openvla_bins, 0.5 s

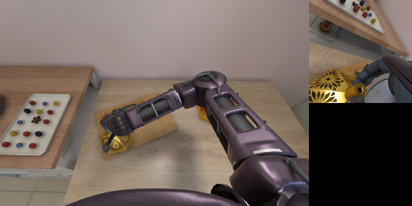R -176 117 554, 0 56 83, -81 -49 33, 16, tips 13 24 104, 20 52 105, 6 52 105, -8 34 50, -18 33 44. Base. Head 0 56. Camera 631, 0 -56 -83

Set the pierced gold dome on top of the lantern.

177 86 94 128 122 120 3 128 128 128 128 128 128 128 128 128 128 129 127 127 130 127 128 128 128 128 128
